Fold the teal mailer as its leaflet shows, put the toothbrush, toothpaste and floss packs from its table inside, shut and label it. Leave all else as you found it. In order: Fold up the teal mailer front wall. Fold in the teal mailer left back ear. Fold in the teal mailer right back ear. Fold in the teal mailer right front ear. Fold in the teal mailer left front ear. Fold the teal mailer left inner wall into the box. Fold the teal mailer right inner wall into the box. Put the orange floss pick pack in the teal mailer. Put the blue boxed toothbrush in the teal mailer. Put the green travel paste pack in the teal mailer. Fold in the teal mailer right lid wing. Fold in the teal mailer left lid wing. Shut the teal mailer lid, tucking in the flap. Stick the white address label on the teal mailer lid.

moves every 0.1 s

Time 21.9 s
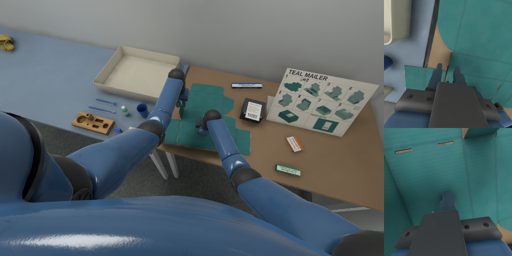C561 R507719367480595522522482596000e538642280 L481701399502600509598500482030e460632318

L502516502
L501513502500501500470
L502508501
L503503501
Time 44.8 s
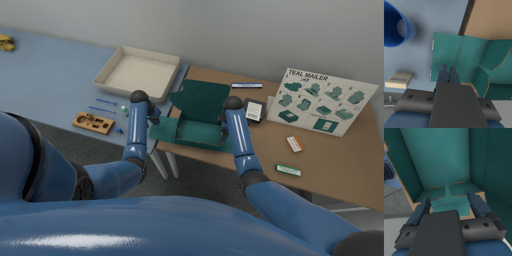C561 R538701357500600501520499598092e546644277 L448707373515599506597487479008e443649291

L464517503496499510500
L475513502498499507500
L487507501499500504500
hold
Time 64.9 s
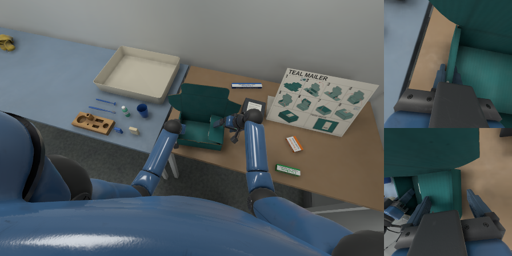C560 R536700362464588531591540494089e552650265 L478716371504587548598505483015e448654269

R489506503501500497500
R494504502
R498503502500500499500
hold
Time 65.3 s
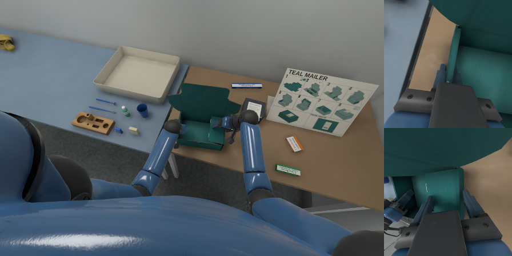C560 R534701362466588532592538494072e551650264 L478716371504587548598505483015e448654269

R501501503500500500500
hold
hold
R500502502
hold
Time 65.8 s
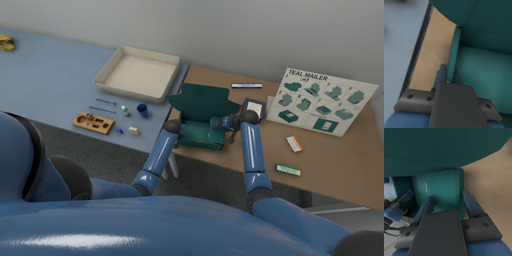C560 R534701362466588532592538494072e551650264 L478716371504587548598505483015e448654269

hold
R498508503501501497493
R497514504503501494491
R497518503504502491500
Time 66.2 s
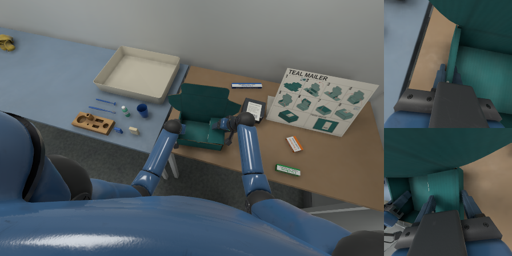C560 R533704362471589535594533494064e550650263 L478716371504587548598505483015e448654269

R499520501504504488492
R501521500504505486500
R501522500504506485493
R502519501504506486500
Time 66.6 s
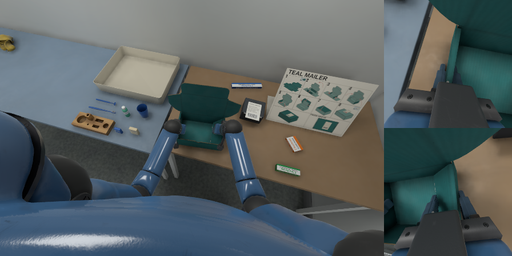C560 R533712362495590543598512487051e547652259 L478716371504587548598505483015e448654269

R502519500504505488477
R507513499504504491500
R506508499503503494490
R507504498502503494490
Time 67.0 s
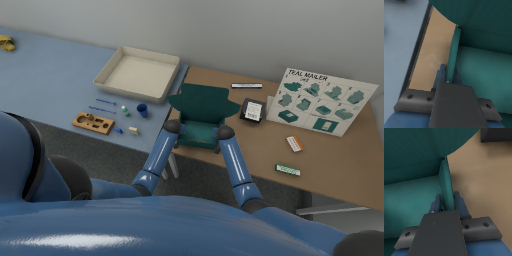C560 R536715361509587548598500482032e546652256 L478716371505587548598505483015e448654269

R510502498500504494490
R510502499499503495490
R508502500499501497490 L499510502502499501507
R506502501499501497490
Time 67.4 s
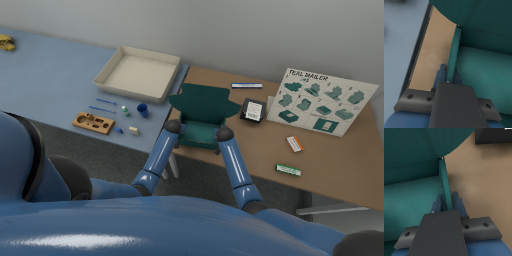C560 R538714360512586549598497480026e546652255 L478716371504587549598505482016e448654269

R504503501499501497490
R504503501499501498490
R504503501499501498490
R504503501499501498490
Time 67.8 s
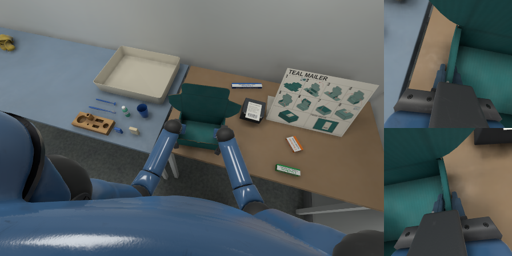C560 R538714360513586549598497480021e546653255 L478716371504587548598505483015e448654269

R503503501499501498490
R503503501499501498490
R503503501499501498490
hold
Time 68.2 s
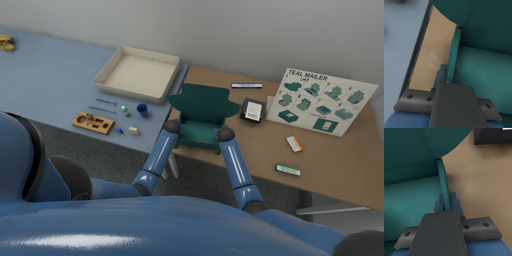C560 R538714360512586549598498480016e546653254 L478716371504587548598505483015e448654269

R502503501498502497492
R502501501498502497492
R502499501498501497492
R501498502
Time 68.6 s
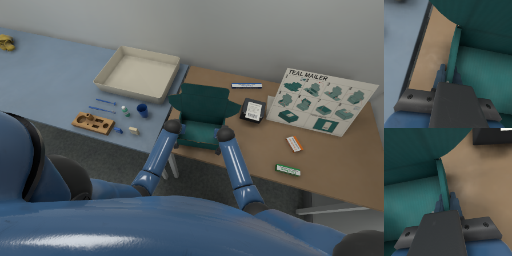C560 R539714360513586549598497480014e546653254 L478716371505587548598504482015e448654269

R500498502
R500498502
L500510502502499501500
hold
hold
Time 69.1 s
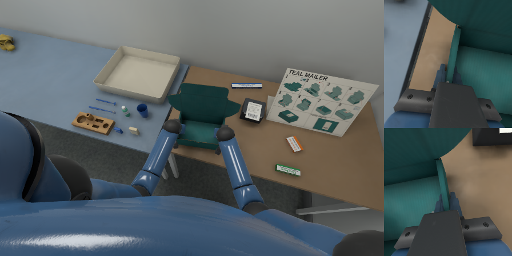C560 R539713360513586549598496480014e546653254 L478716371506587548598504482016e448654269

R501509502499501499507
R501517502
R501517502
R501519501
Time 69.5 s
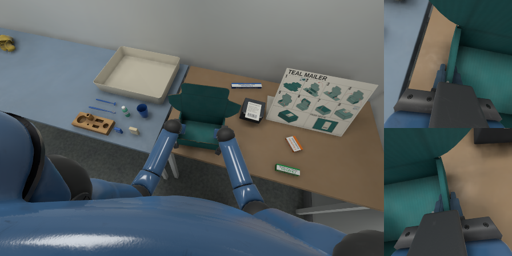C560 R539716361512586549598497481015e546652256 L478716372505587549598504483015e448654270

R501519501
R501520501
R501520502
hold
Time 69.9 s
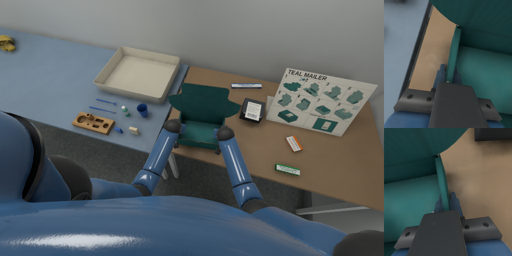C560 R539717361512587547598497480015e546652258 L478717372505587549598504483015e448654271

R501519502
hold
hold
R501521502
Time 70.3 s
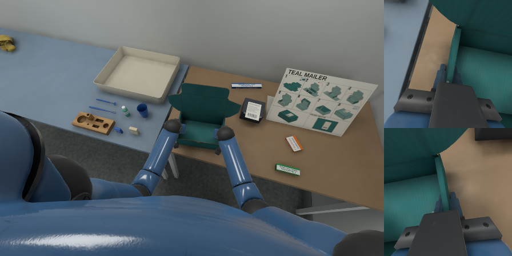C560 R539717361512588547598497480015e546652258 L478716372505587549598504483015e448654271

R501522503
R501522503
R501522503
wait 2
R501512502502502497515 L499506501502499501515
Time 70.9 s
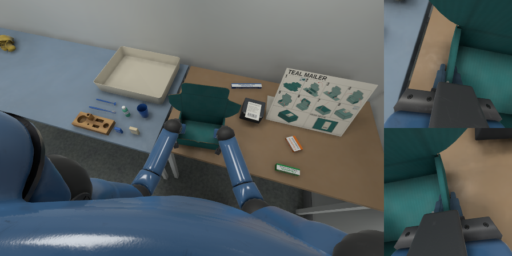C560 R539717361512588546598497480015e546652258 L478716373505587549598504483015e448654271

R501502501502502497521 L499500501502498501521
R501491502503502497500 L499491501
R501481501 L499481501
R500473494 L499472494
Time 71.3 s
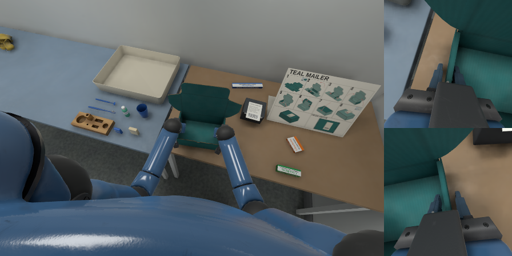C561 R539712359514587547598495479036e546652253 L477712370503587549599505484034e448654266

R500470488501500501540 L498468489
R507466492497496511540 L494463492500500500500
R518466498492492521532 L488462499499500499500
R539477500491490519500 L476481506
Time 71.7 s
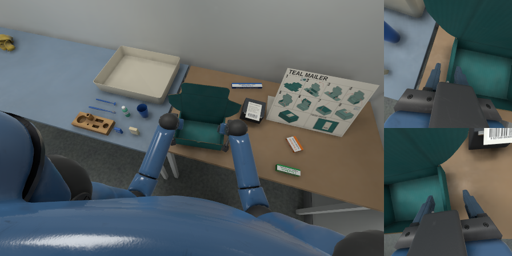C560 R542698357497590543598510484075e549653253 L474696368504587549599505484036e447655264

R557493498491490511500 L466502511501500501500
R564503495493490505500 L475508508
R565507492494491501500 L491503502
R566508489495492499500
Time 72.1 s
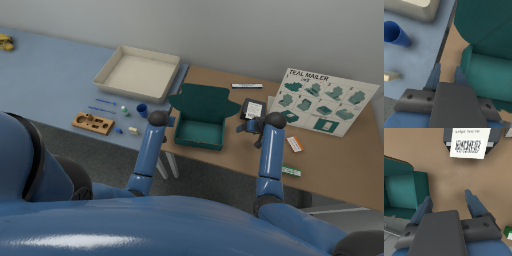C561 R569697353482593531598520498081e557651258 L465697370504586550599505484036e446655263

R567509489497492498500
R567510490498492497500
R566511490498493495500
R566511490498493494500
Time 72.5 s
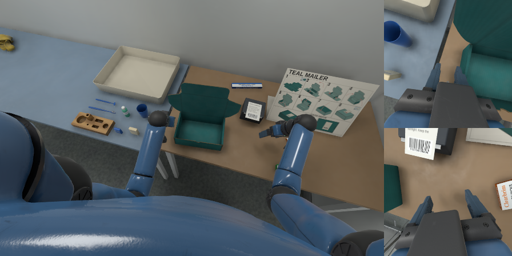C561 R598701348482595525598517509081e568647265 L465697370503586550599505484036e446655263

R566511489499493493500
R567511488500493492500
R565511488501494492500
R555509490501495492500
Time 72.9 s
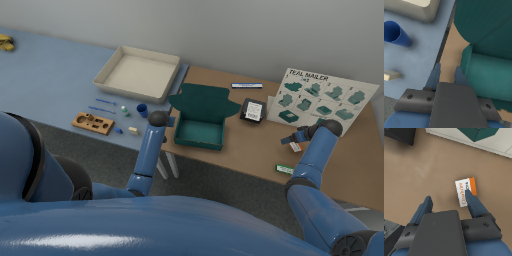C561 R624706343488596523598508518081e581641269 L465697370503586550599505484036e446655263

R543506493500496493500
R523503497500498495500
R507501500
hold
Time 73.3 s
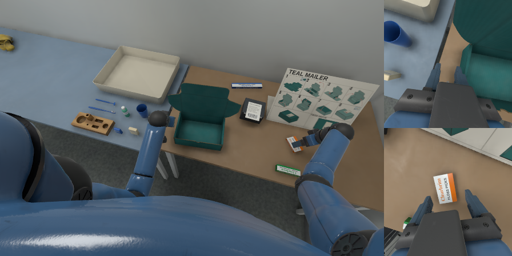C561 R639708340494597523597501523081e587638271 L465697370503586550599506484036e446655263

R499499500
hold
hold
hold
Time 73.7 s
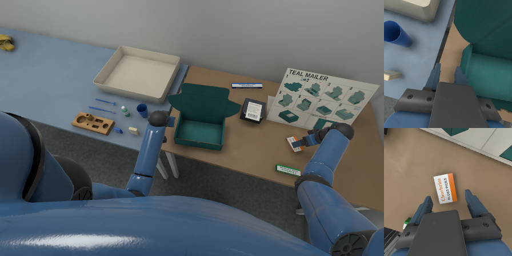C561 R639708341494597523597500523081e587638271 L465697370503586550599506484036e446655263

R499500499
R499499498 L500499499
hold
hold
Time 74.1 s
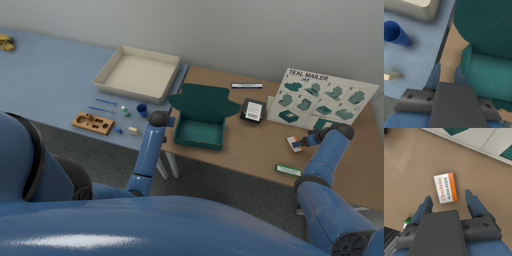C561 R639708340494597523597500523081e586639271 L465697370503586550599506484036e446655263

hold
R498511500
R496522499
R497523499
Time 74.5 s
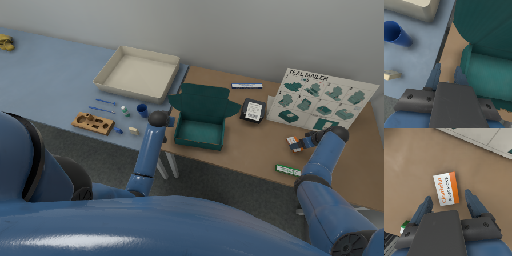C561 R638714340494597523597500523081e586638271 L465697370503586550599506484036e446655263

R499519500
R500513500
R500506500
R500502500
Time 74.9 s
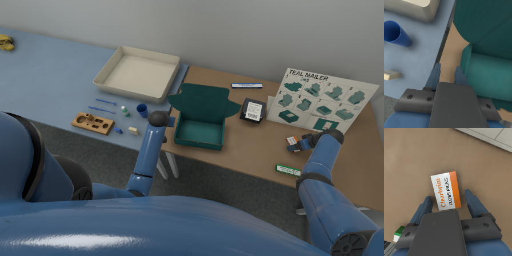C561 R638719340494597523597500523081e587637272 L465697370503586550599506484036e446655263

hold
hold
R500500500500500500496
hold
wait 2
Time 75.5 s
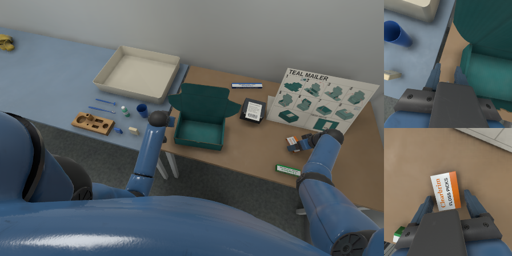C561 R638719340494597523597500523077e588637272 L465697370503586550599506484036e446655263

R500499500500500500496
hold
R500500500500500500496
hold
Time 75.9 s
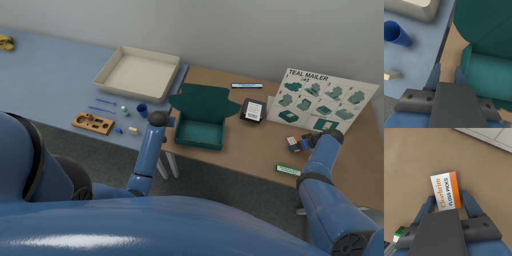C561 R638719340494597523597500523069e588637272 L465697370503586550599506484036e446655263

R500500499500500500496
hold
R499500500500500500496
hold
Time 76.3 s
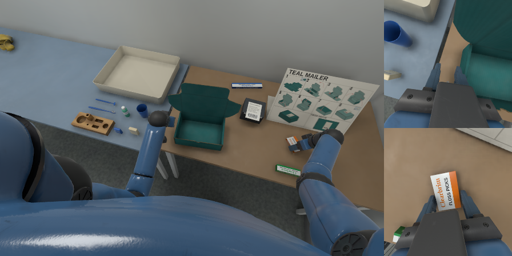C561 R638719340494597523597500523061e588637272 L465697370503586550599506484036e446655263

R500499500500500500496
hold
R500500500500500500496
hold
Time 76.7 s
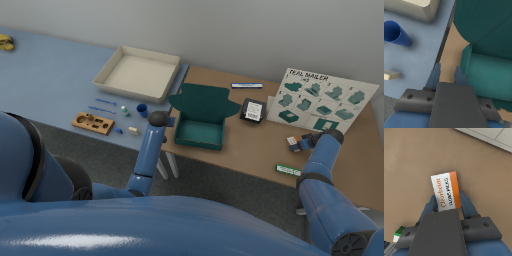C561 R638719340494597523597500523055e588637272 L465697370503586550599506484036e446655263

R500500500500500500496
hold
R500499500500500500496
R500494500
R500488500500500500505
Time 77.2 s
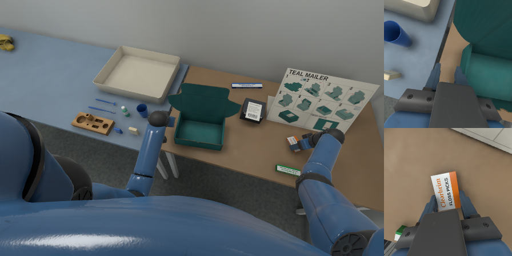C561 R638717340494597523597500523054e587637272 L465697370503586550599506484036e446655263

R500478500
R500473499
R499482499
hold
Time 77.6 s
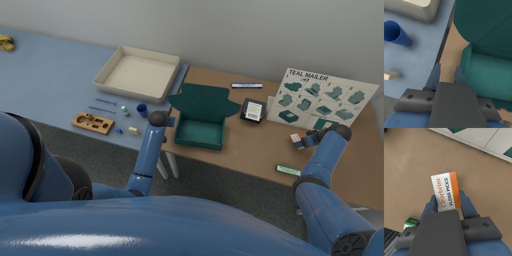C561 R638709340495597523597500523053e586639270 L465697370503586550599505484036e446655263

hold
R501500501
R497498501
R476494505497503502500
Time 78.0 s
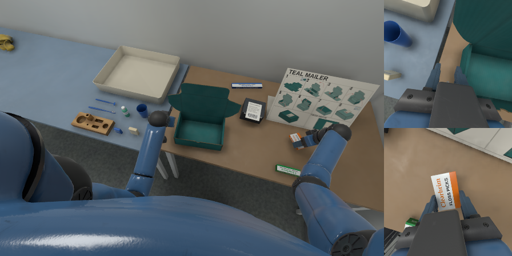C561 R636709340494597523597501522053e585639270 L465697370503586550599506484036e445655263

R453491509494506503500
R441489511492507503500
R438488511493507502500
R438488511494508501500
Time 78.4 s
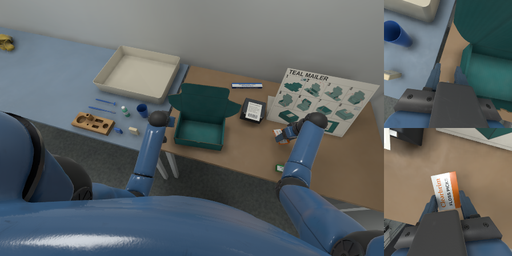C561 R614704345493599514599505513053e574644270 L465697370503586550599506484036e446655263

R439489510495508501500
R439489510496508500500
R439489510497509499500
R439489510499508498500
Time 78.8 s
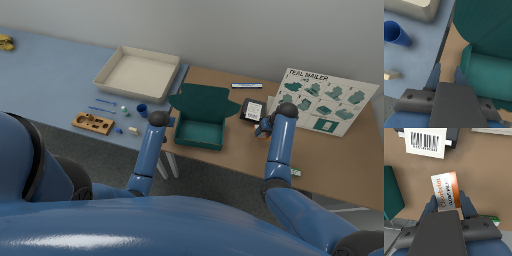C561 R583699350496600508600504497053e562646270 L465697370503586550599506484036e446655263

R439489510500508497500
R439490510501508497500
R439491509502507498500
R439493509504506498500
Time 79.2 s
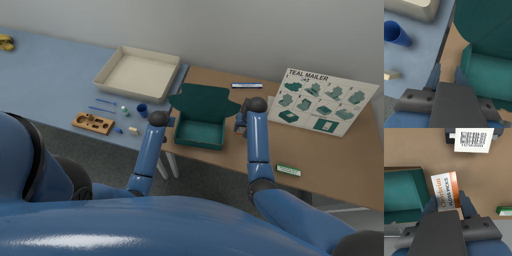C561 R556695355502599511599499486053e553647270 L465697370503586550599506484036e446655263

R438496509505505498500
R438500510505503500500
R440502511506501501500
R450506511507500501500
